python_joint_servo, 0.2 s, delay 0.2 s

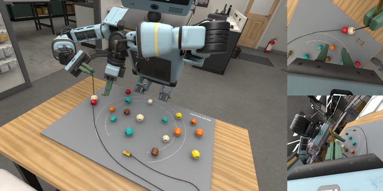R joints 86 65 -64 120 -18 22 -49, 492 -119 162, 29 96 1, 74 -22 -64, 4. L joints 144 14 -105 99 102 -67 17, 500 -26 109, 16 -17 -97, -90 -42 -7, 42. Torso joints 327. Base. Camera 961 307 475, -78 -29 -56, -42 90 11
right.servo_j([1.508, 1.132, -1.120, 2.096, -0.306, 0.376, -0.851])
right.gripper.move(0.004)
left.servo_j([2.521, 0.237, -1.839, 1.722, 1.785, -1.163, 0.295])
left.gripper.move(0.042)
torso.move(0.327)
base.move(0.000, 0.000, 0.000)

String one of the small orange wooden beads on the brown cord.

right.servo_j([1.509, 1.131, -1.120, 2.097, -0.307, 0.376, -0.850])
right.gripper.move(0.000)
left.servo_j([2.427, 0.150, -1.894, 1.561, 1.870, -1.305, -0.031])
base.move(0.000, 0.000, -0.001)
